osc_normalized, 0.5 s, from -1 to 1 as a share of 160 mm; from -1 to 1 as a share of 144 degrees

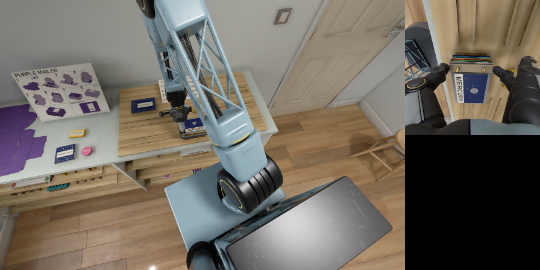R 542 40 77, 0 0 -100, 96 -27 0, 100, tips 0 -65 176, 30 110 169, 0 58 178, -30 111 167. Camera -1 174 939, 44 -21 -87, -44 -90 0

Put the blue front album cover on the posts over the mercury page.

[0.048, 0.054, 0.090, 0.000, 0.000, 0.021, -0.56, 0.000, -0.056, 0.000, 0.000, 0.031, -0.026, 0.000, 0.078, 0.000, 0.000, 0.053, -0.036]
